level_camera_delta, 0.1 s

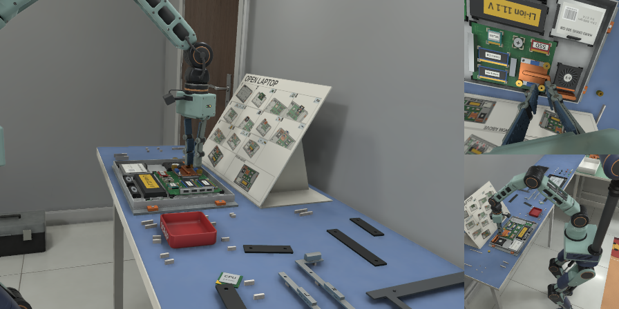R -88 285 1112, 0 100 1, -77 0 64, 20. Base. Camera 329, 2 23 97, 100 -7 0

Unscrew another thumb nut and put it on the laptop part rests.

R500501500500532500500 B500500500
